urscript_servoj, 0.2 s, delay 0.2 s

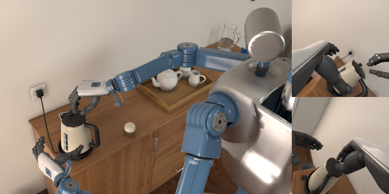R joints 80 -13 -86 88 27 -60 64, 617 509 1086, 27 30 -92, 61 68 40, 13, tips 22 49 177, 30 83 178, 6 84 178, -18 84 173, -39 87 155. L joints -29 33 45 107 108 -41 20, 555 645 999, 64 -75 -17, -76 -65 -1, 136, tips 22 25 170, 29 -157 172, 5 -159 173, -18 -158 168, -40 -155 141. Torso joints 416. Camera -335 979 2039, 57 -53 -64, -64 -77 7
servoj([1.3883, -0.2256, -1.5035, 1.5301, 0.4651, -1.0438, 1.1170]) # right
rq_move(231) # right
set_thumb([0.022, 0.049, 0.177]) # right
set_index([0.030, 0.083, 0.178]) # right
set_middle([0.006, 0.084, 0.178]) # right
set_ring([-0.018, 0.084, 0.173]) # right
set_little([-0.039, 0.087, 0.155]) # right
servoj([-0.5059, 0.5722, 0.7908, 1.8648, 1.8907, -0.7202, 0.3433]) # left
rq_move(0) # left
set_thumb([0.022, 0.025, 0.170]) # left
set_index([0.029, -0.157, 0.172]) # left
set_middle([0.005, -0.159, 0.173]) # left
set_ring([-0.018, -0.158, 0.168]) # left
set_little([-0.040, -0.155, 0.141]) # left
set_torso([0.416])

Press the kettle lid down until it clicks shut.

servoj([1.3542, -0.2506, -1.5333, 1.4243, 0.4257, -0.9527, 1.1136]) # right
servoj([-0.5063, 0.5723, 0.7918, 1.8655, 1.8913, -0.7207, 0.3438]) # left
set_thumb([0.022, 0.025, 0.169]) # left
set_index([0.030, -0.157, 0.172]) # left
set_ring([-0.018, -0.159, 0.168]) # left
set_little([-0.040, -0.156, 0.140]) # left
